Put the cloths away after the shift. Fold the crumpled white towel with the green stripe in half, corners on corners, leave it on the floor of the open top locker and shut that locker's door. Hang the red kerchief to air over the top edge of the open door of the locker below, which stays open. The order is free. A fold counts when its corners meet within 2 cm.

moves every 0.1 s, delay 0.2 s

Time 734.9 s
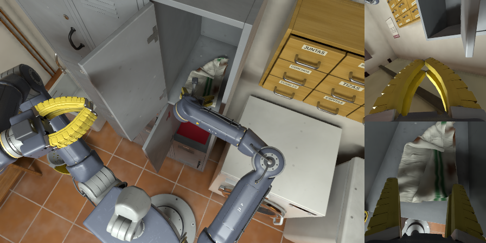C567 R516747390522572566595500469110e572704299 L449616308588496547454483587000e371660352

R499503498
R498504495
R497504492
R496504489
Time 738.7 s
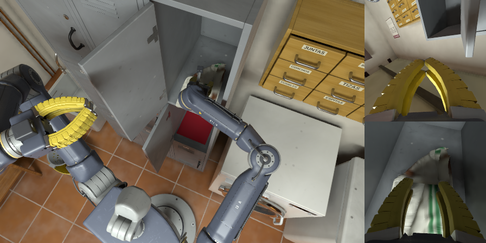C567 R522743403524567570594500467057e570706302 L449616308588496547454483587000e371660352

hold
hold
hold
hold
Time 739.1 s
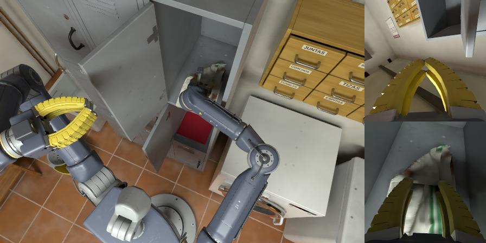C567 R523746405524567570594500467057e570708303 L449616308588496547454483587000e371660352

R500502500
R500503500
R500503500
hold
hold
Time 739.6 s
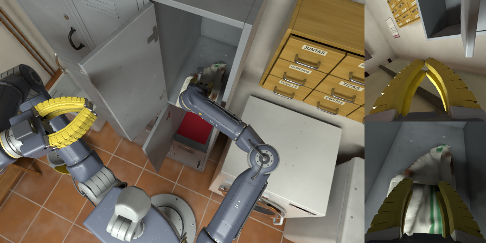C567 R523746405524567570594500467057e570708303 L449616308588496547454483587000e371660352

R500503500500500500506
hold
hold
R500502500
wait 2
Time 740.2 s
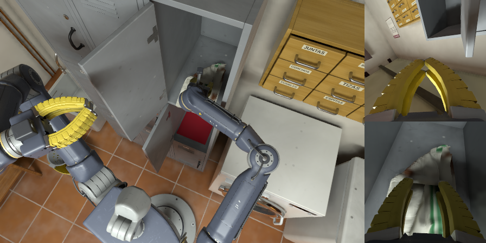C567 R522746405525567570594500467059e570708303 L449616308588496547454483587000e371660352

R500501500500500500506
hold
R499502501500500500507
hold
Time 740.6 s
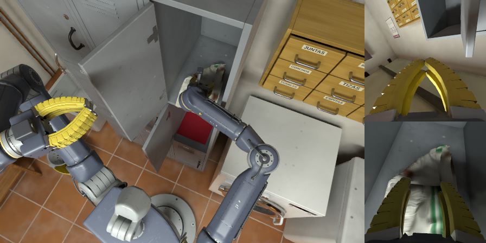C567 R522746405525567570594500467071e570708303 L449616308588496547454483587000e371660352

R499502500499500500507
R500502500
hold
R499502501
